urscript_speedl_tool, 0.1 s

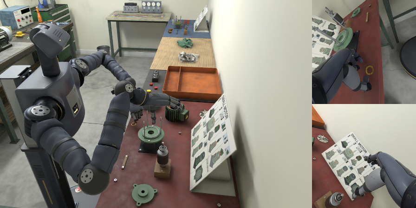R 37 564 802, 34 94 6, 88 -34 35, 96, tips 15 -12 123, 21 106 124, 4 106 125, -13 107 122, -28 104 102. L -141 848 1148, 1 100 -1, -31 2 95, 26, tips 16 -19 106, 16 -75 107, 6 -44 75, -10 -40 66, -21 -39 60. Base. Camera 873, -1 54 84, 100 1 0

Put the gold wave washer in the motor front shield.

speedl(in_tool([0.000, 0.000, 0.000, 0.00, 0.00, 0.00]), a=5) # right
rq_move(0) # right
set_thumb([0.000, 0.000, 0.000]) # right
set_index([0.000, 0.000, 0.000]) # right
set_middle([0.000, 0.000, 0.000]) # right
set_ring([0.000, 0.000, 0.000]) # right
set_little([0.000, 0.000, 0.000]) # right
speedl(in_tool([0.005, -0.006, 0.080, -0.03, 0.04, -0.03]), a=5) # left
rq_move(188) # left
set_thumb([0.000, 0.000, 0.000]) # left
set_index([0.000, 0.000, 0.000]) # left
set_middle([0.000, 0.000, 0.000]) # left
set_ring([0.000, 0.000, 0.000]) # left
set_little([0.000, 0.000, 0.000]) # left
set_base([0.000, 0.000, 0.00])
